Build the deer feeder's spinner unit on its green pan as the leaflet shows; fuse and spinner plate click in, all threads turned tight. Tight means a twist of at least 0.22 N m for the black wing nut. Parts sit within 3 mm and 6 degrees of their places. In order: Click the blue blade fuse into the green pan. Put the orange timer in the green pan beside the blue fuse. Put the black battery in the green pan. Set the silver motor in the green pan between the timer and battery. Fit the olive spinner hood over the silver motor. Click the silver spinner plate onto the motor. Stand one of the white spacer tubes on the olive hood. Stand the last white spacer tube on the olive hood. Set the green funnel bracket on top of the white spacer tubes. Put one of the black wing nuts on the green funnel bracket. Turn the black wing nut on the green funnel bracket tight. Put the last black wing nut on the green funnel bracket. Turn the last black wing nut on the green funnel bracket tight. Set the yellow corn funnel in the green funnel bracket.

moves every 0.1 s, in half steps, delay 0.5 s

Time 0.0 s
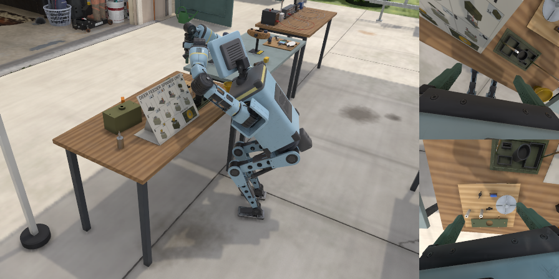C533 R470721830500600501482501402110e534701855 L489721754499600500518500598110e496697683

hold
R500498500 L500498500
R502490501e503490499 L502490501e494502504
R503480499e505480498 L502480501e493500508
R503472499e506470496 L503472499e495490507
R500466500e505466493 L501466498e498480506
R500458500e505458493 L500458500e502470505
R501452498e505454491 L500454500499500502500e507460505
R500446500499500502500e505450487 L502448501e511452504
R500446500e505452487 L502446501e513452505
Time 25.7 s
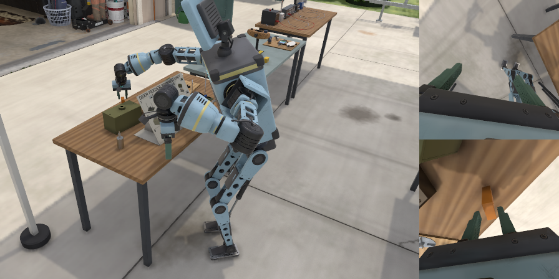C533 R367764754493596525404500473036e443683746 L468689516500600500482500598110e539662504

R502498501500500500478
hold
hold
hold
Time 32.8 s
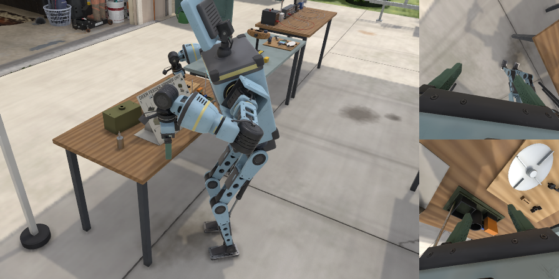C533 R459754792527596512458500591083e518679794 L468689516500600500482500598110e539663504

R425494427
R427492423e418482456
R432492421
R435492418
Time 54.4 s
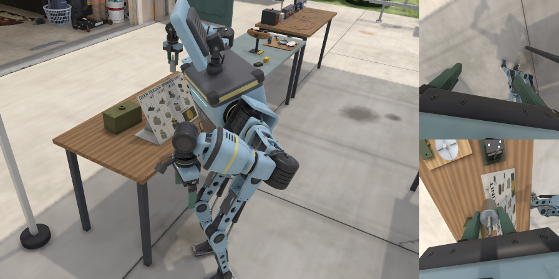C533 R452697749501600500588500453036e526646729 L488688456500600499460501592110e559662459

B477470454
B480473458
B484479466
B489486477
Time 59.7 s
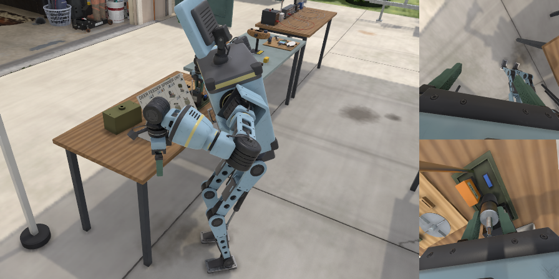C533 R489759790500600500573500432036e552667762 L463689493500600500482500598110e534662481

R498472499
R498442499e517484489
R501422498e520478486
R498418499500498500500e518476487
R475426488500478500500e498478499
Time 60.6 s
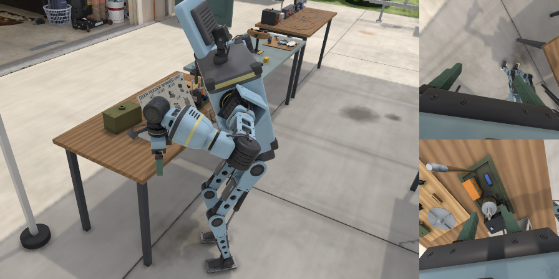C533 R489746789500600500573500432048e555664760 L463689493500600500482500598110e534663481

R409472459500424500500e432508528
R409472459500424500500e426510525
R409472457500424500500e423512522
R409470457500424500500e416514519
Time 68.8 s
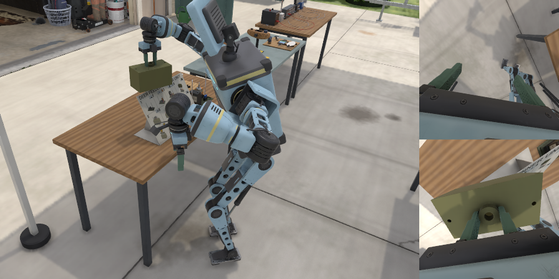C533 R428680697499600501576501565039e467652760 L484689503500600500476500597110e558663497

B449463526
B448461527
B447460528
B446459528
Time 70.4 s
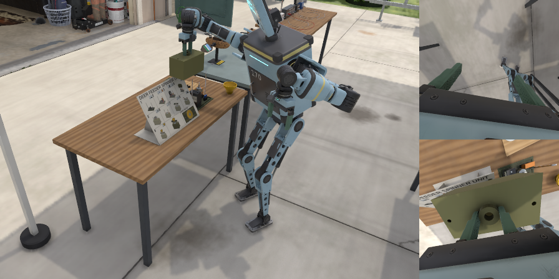C533 R474680749499600500553501585039e493652822 L588689582500600499447500585110e660663599

B465474518
B469477516
B472480514
B476483512
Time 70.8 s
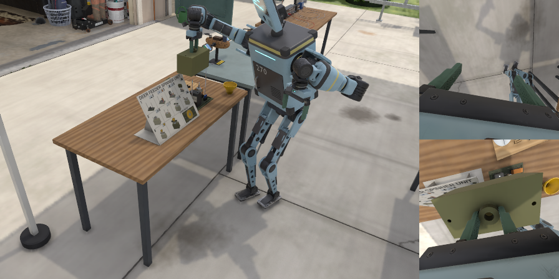C533 R482680763499600500546501589039e496652836 L607689604500600499441500581110e679663626

B480486510
B485489508
B490493506
B494496503
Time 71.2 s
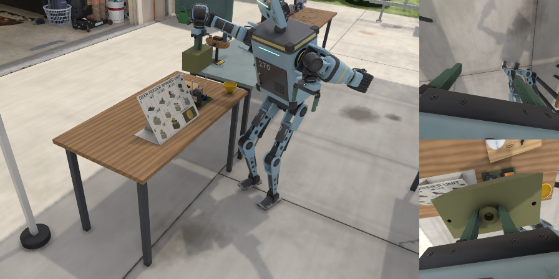C533 R488680773499600500542501591039e497652846 L621689621500600499437500578110e690663646

hold
hold
hold
hold
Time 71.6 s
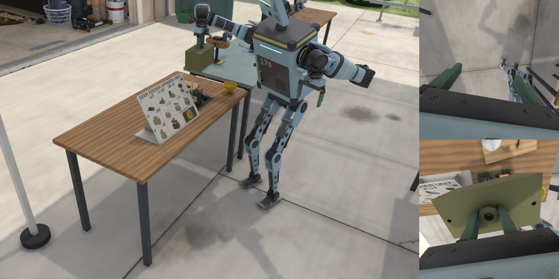C533 R490680779499600500539501592039e498652851 L628689630500600499435500576110e695663654

hold
R516520504500504500500
R531544508500506500500
R543562512501508498500
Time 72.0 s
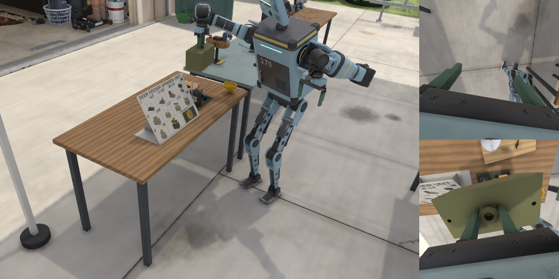C533 R491680780499600500539501592039e498652852 L629689632500600499435500576110e696663657

R549568512501510498500
R543560510503510499500
R529540507
R516518504500504500500
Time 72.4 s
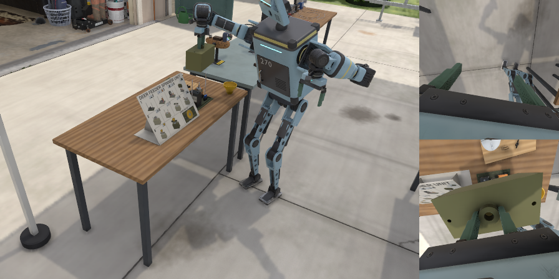C533 R493683780498600500541501591039e498654854 L629689632500600499435500576110e696663656

hold
hold
R500498500
R496498500
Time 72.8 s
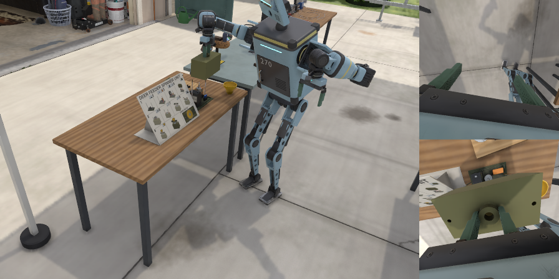C533 R502696782499600501546500589039e498658858 L629689632500600499435500576110e696663656

R477500510
R457502522
R444506530
R442512529
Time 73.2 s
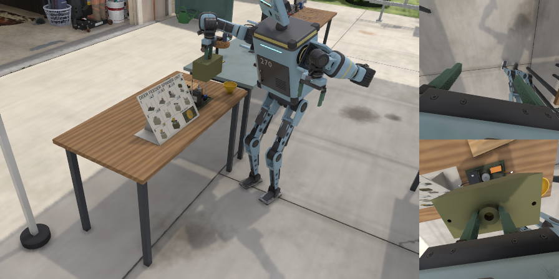C533 R503698783499600500548500588039e499659858 L629689632500600499435500576110e696663656

R461534519
R486560508e506514517
R499572502
R500574500
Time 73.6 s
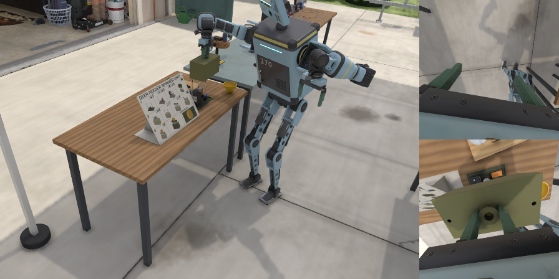C533 R495699786499600500548500588039e500661862 L629689632500600499435500576110e696663656

R500574500
R502572501
R502562501
R500548500
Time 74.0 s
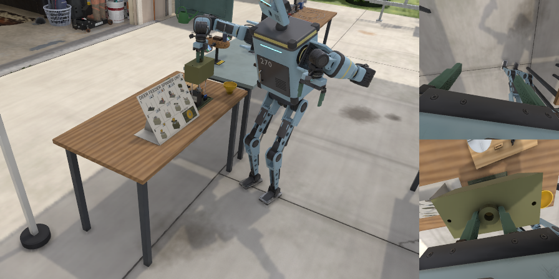C533 R490710789499600500548500588039e501664865 L629689632500600500435500576110e696663656

R500536500
R502524501
R500512500
hold
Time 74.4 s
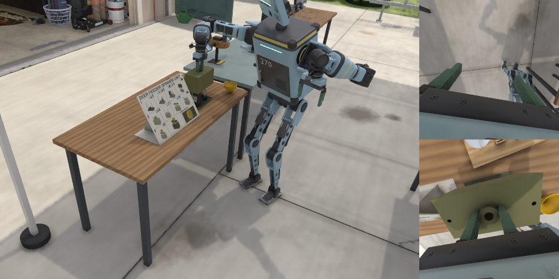C533 R490725789499600500547500588039e501669866 L629689632500600499435500576110e696663656

hold
hold
hold
R503518499
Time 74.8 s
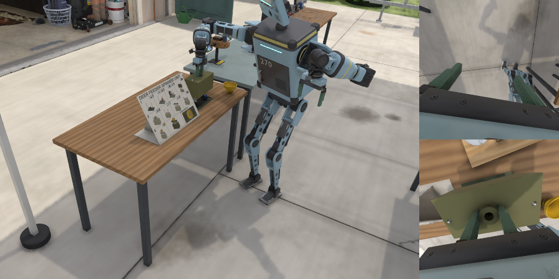C533 R490731789499600500547500588039e501670865 L629689632500600499435500576110e696663656

R502542501
R500560500e497510492
R500564500e495510490
R500554500
R501544503
R500530500
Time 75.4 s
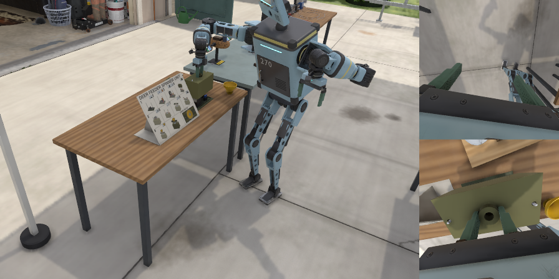C533 R490734789499600500547500588039e501672865 L629689632500600499435500576110e696663656

R500522500
R500510500
hold
hold
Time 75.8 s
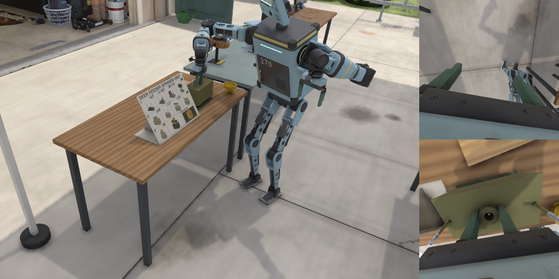C533 R490746789499600500547500588039e500673864 L629689632500600500435500576110e696663657

R500502500500500500512
hold
hold
hold
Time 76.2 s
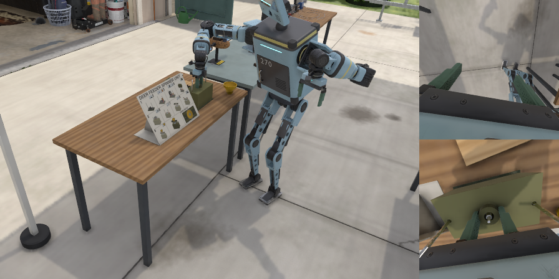C533 R490751789499600500547500588039e500675863 L629689632500600499435500576110e696662657

hold
hold
R500482500
R495464502500502500500
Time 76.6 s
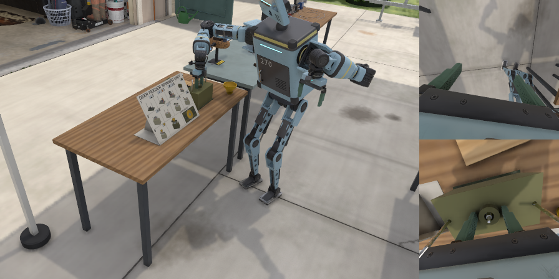C533 R490751789499600500547500588051e500675863 L629689632500600499435500576110e696662657

R470458516500514500500
R442466534500530500500
R418482548500542500500
R409500553500548500477
R412526552501552498500
R415546549500550500500e499504497
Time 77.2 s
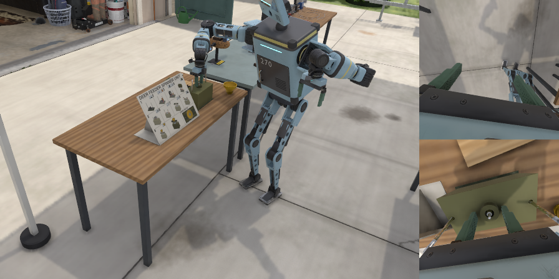C533 R487745790499600500551500586051e501673865 L629689632500600499435500576110e696662657

R418558546500544500500e492506486
R421562545500536500500
R423566546500526500500
R426562543499514502500
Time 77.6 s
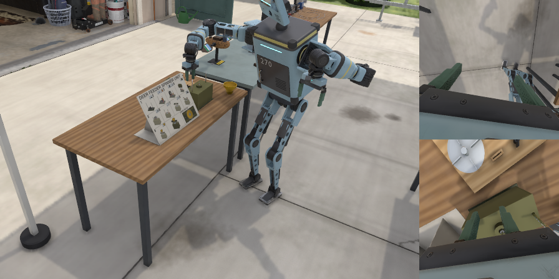C533 R472744800500600500574500567036e503673868 L629689632500600499435500576110e696662657

R440550533
R458534525
R478516513
hold
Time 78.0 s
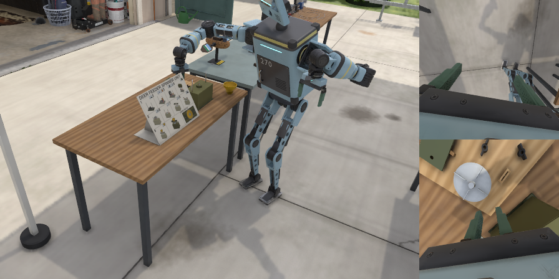C533 R454757810501600500591499542028e501675866 L629689632500600499435500576110e696663657

hold
hold
R500518500
R500536500501502503500
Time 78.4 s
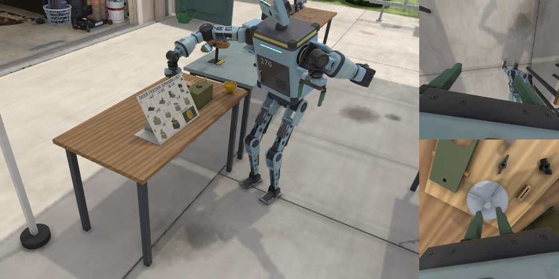C533 R443766817501600500592499538028e499680859 L629689632500600499435500576110e696663657

R502542501
R500538500
R500534500
R500528500
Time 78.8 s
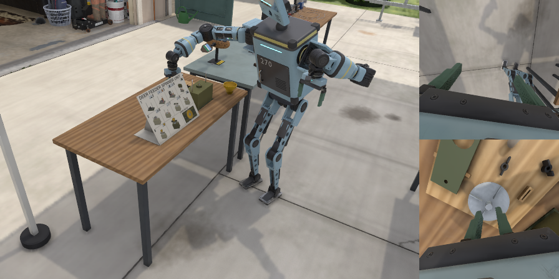C533 R442767816500600500592500538028e499680859 L629689632500600499435500576110e696662657

R502516501
R500506500
hold
R500500500
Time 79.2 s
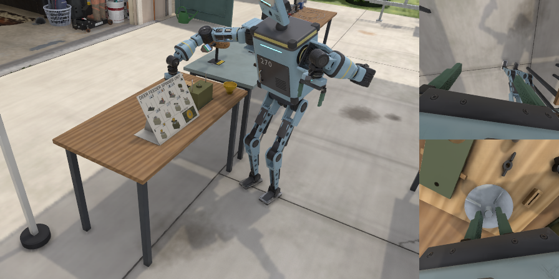C533 R442775817499600500593500538028e498683857 L629689632500600499435500576110e696663657

R500500500500500500472
hold
hold
hold
hold
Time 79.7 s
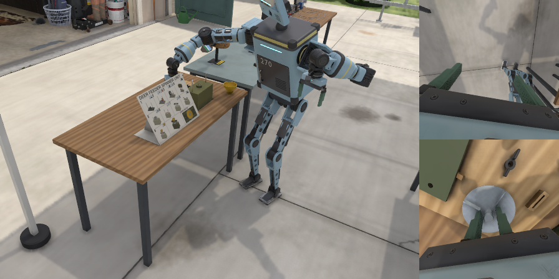C533 R443778816499600500593501538028e498685855 L629689632500600499435500576110e696662657

hold
R500486500
R503472499500498500500
R511450493500484500500
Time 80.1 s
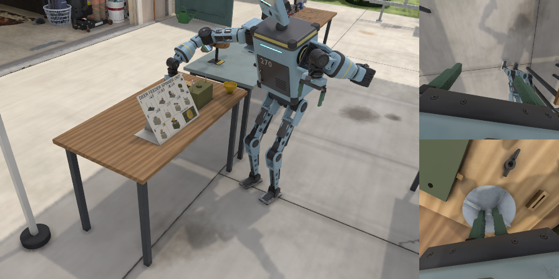C533 R443778816499600500593501538017e498685855 L629689632500600499435500576110e696662657

R522432487501470498500
R533420480501456498500
R539416476500448500500e511464532
R542416475500444500500
R544414474501444498500
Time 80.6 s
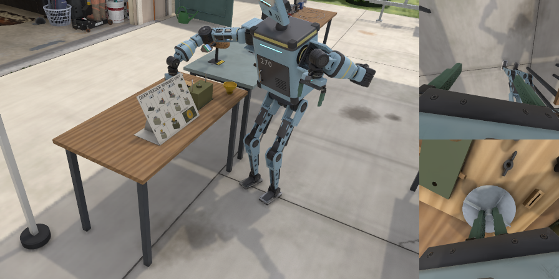C533 R444772816499600500591501542017e499682858 L629689632500600499435500576110e696663657

R544416474501444498500
R545422472500444500500
R558450464500444500500
R575480456501446498500
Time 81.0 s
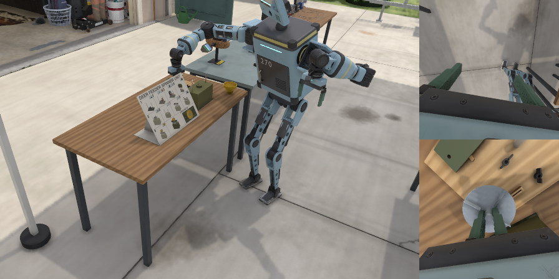C533 R450757812499600501574500568017e501677864 L629689632500600499435500576110e696663657

R585498451501446498500
R585500451498444499500
R583500450498444499500e491494484
R580500453501448498500
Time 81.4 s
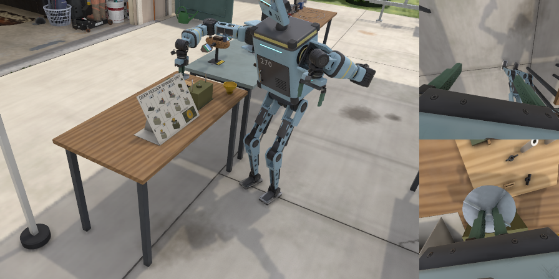C533 R462739805498600501534500594017e504672870 L629689632500600499435500576110e696663656

R563500464501460498500
R543502476501472498500
R521500489498486499500
hold
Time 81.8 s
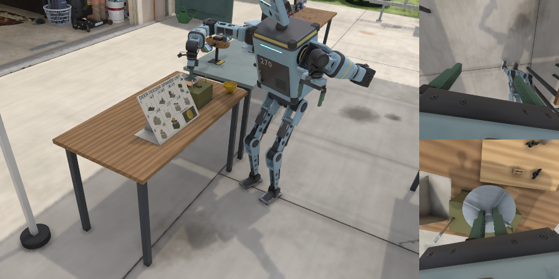C533 R478739796499600500499500600017e503672869 L629689632500600499435500576110e696663656

hold
hold
R498510499
R498520499
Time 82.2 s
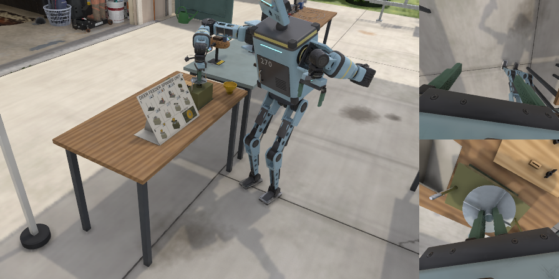C533 R490739789499600500471500596017e501672865 L629689632500600499435500576110e696662657

R498524499
R498520499
R500520500
R500520500
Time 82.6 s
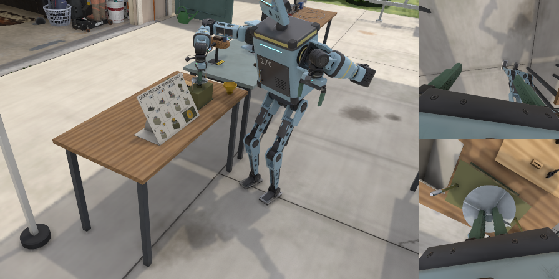C533 R490740789499600500471500596017e501672865 L629689632500600499435500576110e696662657

R500514500
hold
R500506500
hold
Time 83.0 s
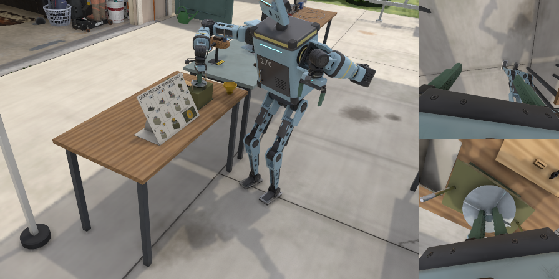C533 R490745789499600500472500596017e501673864 L629689632500600499435500576110e696662657

R500508500
R500518500
R500532500
R500542500
R501550503
R499550502
hold
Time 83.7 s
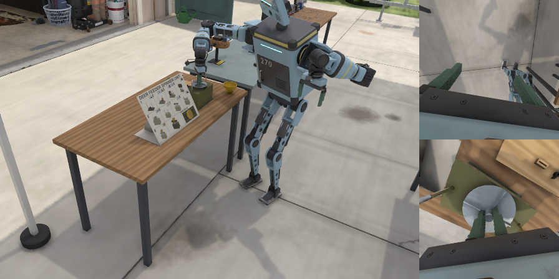C533 R490746789499600500472500596017e500673864 L629689632500600499435500576110e696662657

R494504498500500500500 L492500499
hold
R494504498
hold
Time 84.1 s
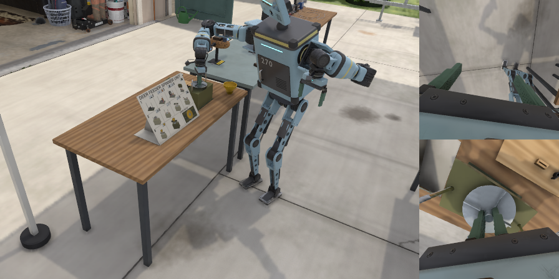C533 R490746789498600500472499596017e500674863 L630689632500600499435500576110e696662657

hold
R498502499497500501500
R499500502
R499500502497500501500
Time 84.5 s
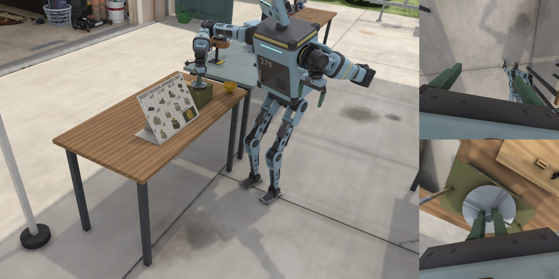C533 R489746789500600501472499596017e500674863 L628689632500600499435500576110e696663657

hold
R498504499
R498508499
R498510499
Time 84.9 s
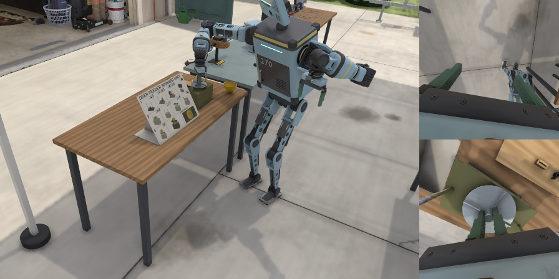C533 R490746789499600500472500596017e500674864 L629689632500600499435500576110e696663657

hold
hold
R498510499498500499512
hold
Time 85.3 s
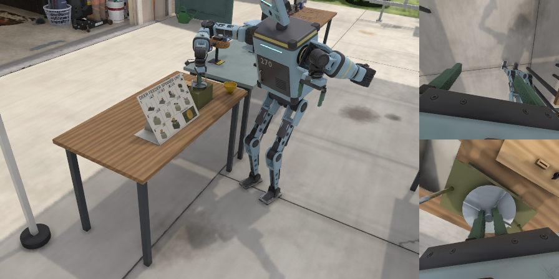C533 R490746789499600499472500596017e501674864 L629689632500600499435500576110e696662657

hold
hold
R499510504
hold
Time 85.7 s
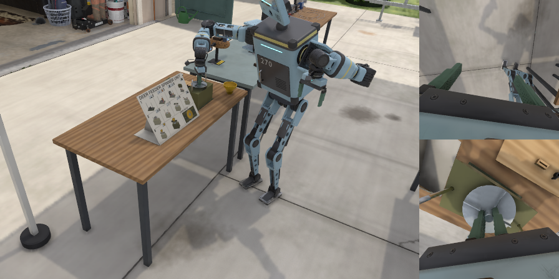C533 R490746789499600499472500596017e501674864 L629689632500600499435500576110e696662657

hold
R499488504
R498466506
R489454517499500502500
R479462533
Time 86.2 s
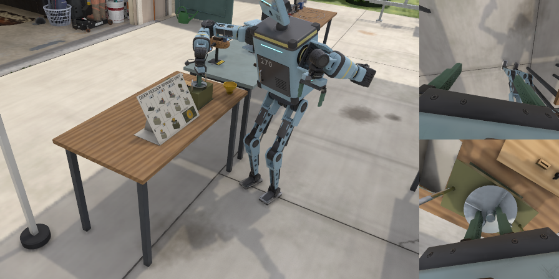C533 R490746788499600499472501596029e501674864 L629689632500600499435500576110e696662657

R471478542
R467494547
R467500547
R467500547
